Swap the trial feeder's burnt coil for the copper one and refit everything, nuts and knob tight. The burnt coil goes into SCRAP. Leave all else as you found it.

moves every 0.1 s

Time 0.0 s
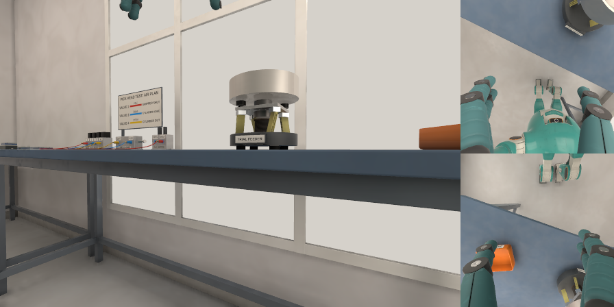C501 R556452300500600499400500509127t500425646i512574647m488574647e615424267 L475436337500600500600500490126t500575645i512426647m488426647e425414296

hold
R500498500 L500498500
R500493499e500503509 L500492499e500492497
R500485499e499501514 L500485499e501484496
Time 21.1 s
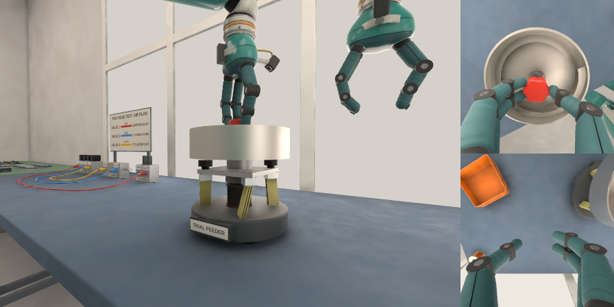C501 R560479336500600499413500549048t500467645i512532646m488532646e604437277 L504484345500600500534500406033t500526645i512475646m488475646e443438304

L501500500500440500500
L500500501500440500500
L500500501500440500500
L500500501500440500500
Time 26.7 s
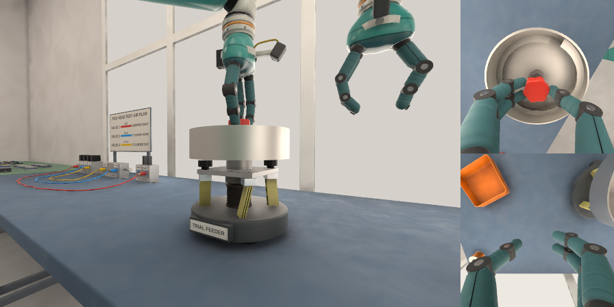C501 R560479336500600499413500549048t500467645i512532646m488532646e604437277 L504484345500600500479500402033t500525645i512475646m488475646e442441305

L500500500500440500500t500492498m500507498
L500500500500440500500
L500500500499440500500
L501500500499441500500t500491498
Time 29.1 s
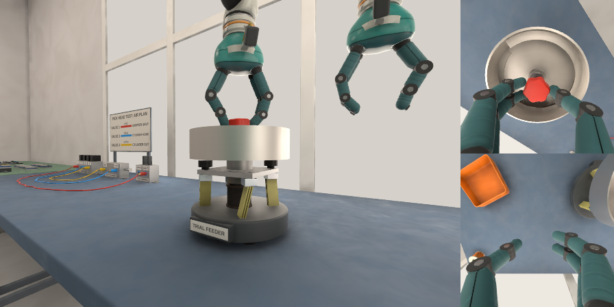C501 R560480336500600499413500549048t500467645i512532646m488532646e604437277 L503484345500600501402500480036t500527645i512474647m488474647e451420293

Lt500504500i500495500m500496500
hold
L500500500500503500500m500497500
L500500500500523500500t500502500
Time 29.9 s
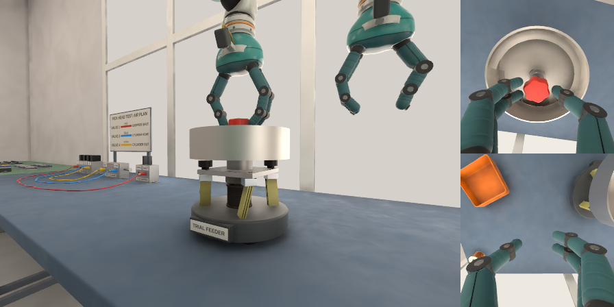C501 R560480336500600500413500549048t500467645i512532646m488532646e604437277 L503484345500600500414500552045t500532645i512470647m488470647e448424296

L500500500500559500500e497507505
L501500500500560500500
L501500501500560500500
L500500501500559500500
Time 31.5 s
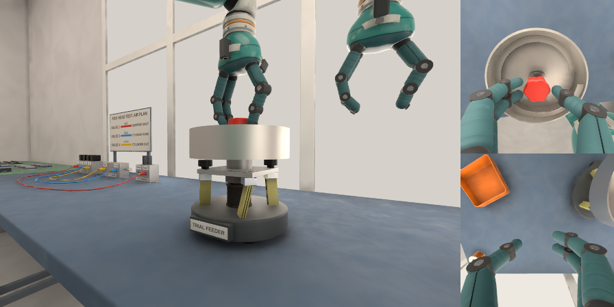C501 R560479336500600500413500549048t500467645i512532646m488532646e604437277 L504484345500600500560500420045t500532645i512470647m488469647e443438303

L500501500500560500500t500497500i500503500m500503500
L500501500500560500500t500490500i500505500m500510500
L500500500501560500500t500490500m500506500
L499500500501560500500t500495500i500505500m500505500e497504501
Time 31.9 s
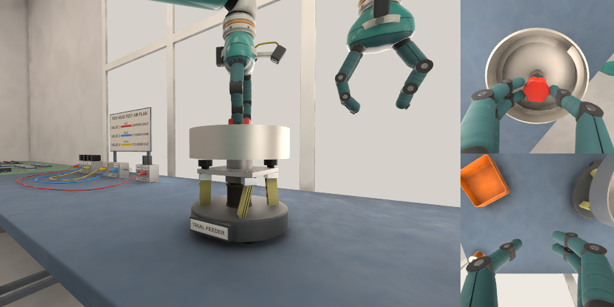C501 R560479336500600500413500549048t500467645i512532646m488532646e604437277 L504484345500600500476500403036t500526646i512473647m488474647e443441305

L499500500500557500500t500501500i500505500m500500499
L500500500500536500500t500497499i500501499m500502499
L500500500500509500500t500492498i500505499m500506499
L500500500500478500500t500486496i500507498m500509498
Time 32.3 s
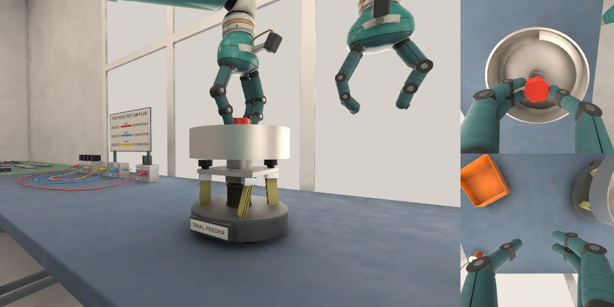C501 R560479336500600499413500549048t500467645i512532646m488532646e604437277 L504484345500600500431500428034t500526646i512474647m488475646e442442305

L500499500500454500500t500485495i500510497m500511497
L501499500500443500500m500511497e501492497
L501500500500441500500
L501499500500440500500
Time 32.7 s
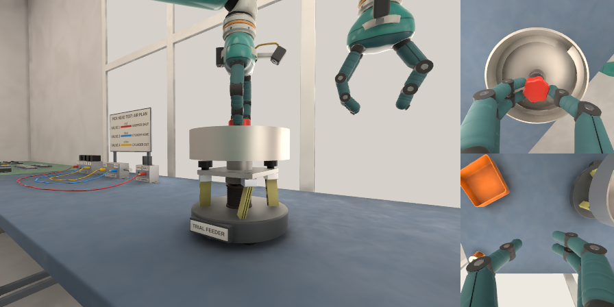C501 R560480336500600500413500549048t500467645i512532646m488532646e604437277 L504484344500600501499501400032t500524645i512475646m488475646e443440304

L501499501499440500500
L501499501499440500500t500488496i500508498m500509498e502493496
L500499501500440500500t500490497i500506498m500508498
L500500501500441500500t500489497i500507499m500509498
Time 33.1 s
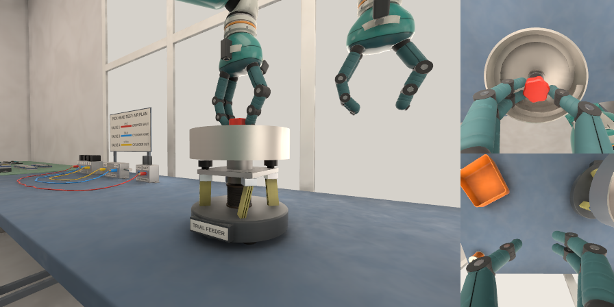C501 R560480336500600499413500549048t500467645i512532646m488532646e604437277 L504484345500600500577500436032t500525645i512475646m488476646e444437303

L500500501500441500500
L500500501500440500500e502491496
L500500501500440500500t500488496i500507498
L500500501500440500500
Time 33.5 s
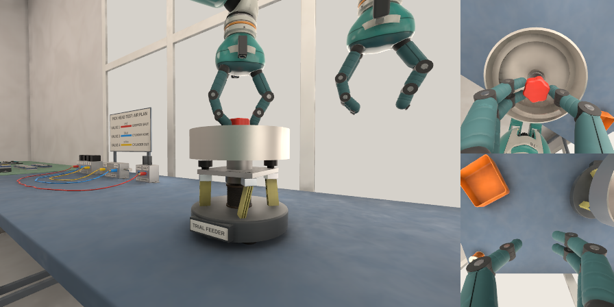C501 R560479336500600500413500549048t500467645i512532646m488532646e604437277 L504484345500600500600500507032t500525646i512475647m488476646e444434302

L499500501500440500500t500487496i500508498m500510498
L499500501500440500500e503490495
L499500501500440500500
L499500500500441500500t500486495i500509497m500511497
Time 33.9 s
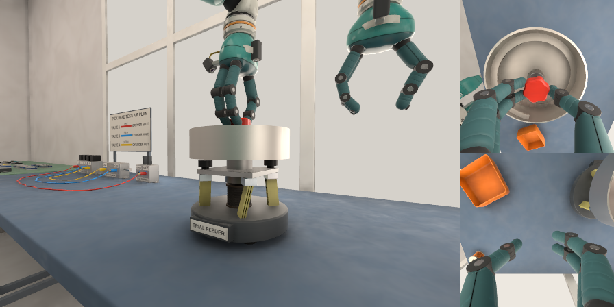C501 R560479336500600499413500549048t500467645i512532646m488532646e604437277 L504484345500600500549500587032t500524645i512475646m488475647e445431300

L499500500499441500500t500486496
L500500500499440500500
L500500500500441500500e504489493
L499500499500441500500
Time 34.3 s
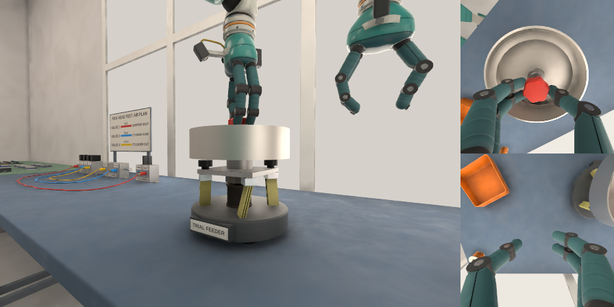C501 R560479336500600499413500549048t500467645i512532646m488532646e604437277 L504484345500600500465500593032t500524645i512475646m488475647e447427298

L499500499500441500500
L500499499500441500500
L500498499500440500500
L500497499500441500500
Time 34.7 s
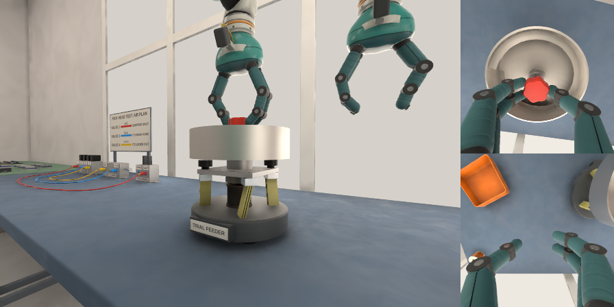C501 R560479336500600499413500549048t500467645i512532646m488532646e604437277 L503484345500600500410500543032t500524645i512475646m488475647e448423295

L500497499500444500500e509489491
L500498499500463500500
L500499500500485500500
hold
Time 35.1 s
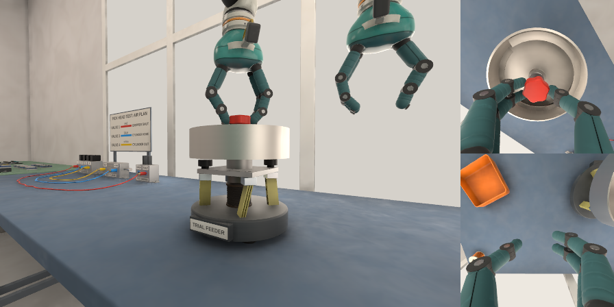C501 R560479336500600499413500549048t500467645i512532646m488532646e604437277 L503482345500600501402500478032t500524645i512475646m488475647e451420292

hold
L500492500500500500500
R499500500 L500481500
R491500501 L499466500
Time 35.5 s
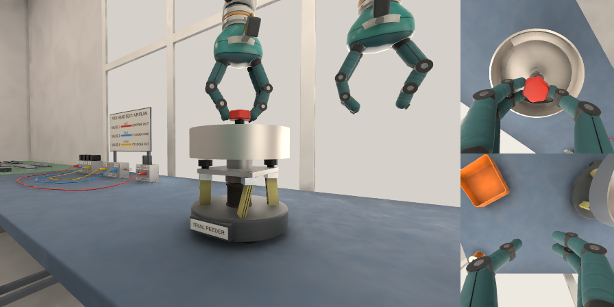C501 R560479336500600499413500549048t500467645i512532646m488532646e604437277 L503480345500600500403500477032t500524645i512475646m488475647e451419292

R481501502 L496457500500504500500
R466501504e478496514 L487462500500523500500
R452502507e468494517 L476473500500543500500
R442502508e459494520 L462485501500553500500
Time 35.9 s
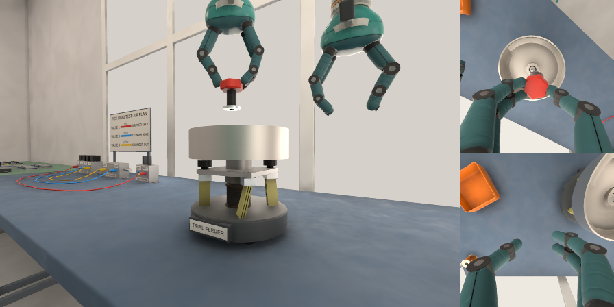C501 R547480338500600500413500549048t500467645i512532646m488532646e594436282 L498464345500600501401500510032t500524645i512475646m488476647e448417290

R438503508 L453495500500555500500
R437502508 L449506500500556501500
R440503507 L451516500500556501500
R447503507e452501511 L455528500500556501500
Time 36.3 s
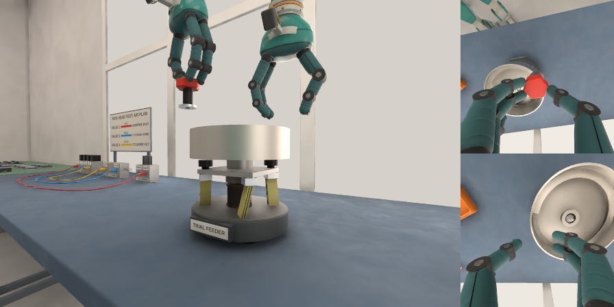C501 R521481341500600499413501549048t500467645i512532646m488532646e574436290 L478466344500600500439500579032t500524645i512475646m488476647e428419290

R454502506e456501507 L460536500500556500500
R466501504e467502504 L464543499499556500500
R478501503e478502502 L469548499500556500500
R490500502 L474551500500556500500
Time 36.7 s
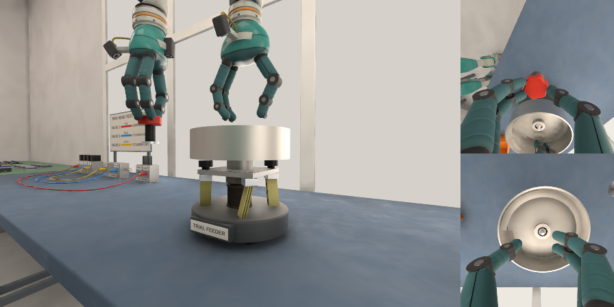C501 R506482342500600499413500549048t500467645i512532646m488532646e559437292 L463481344500600500507500600032t500524645i512475646m488476647e411428290

L479553500500556501500e478524502
L487555500500556501500e485524504
L493555499500552500500e490525507
L498550499500533500500e494522507
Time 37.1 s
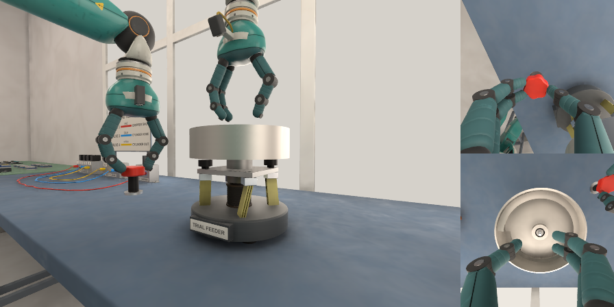C501 R504481343500600500413500549048t500467645i512532646m488532646e558437292 L455507344500600499583501556032t500524645i512475646m488476647e403439292

L499542500500512500500e498516506
R500501500499500500500 L500529500
L501517500t500490497i500508499m500508498
L501508500t500497499i500503499m500503499
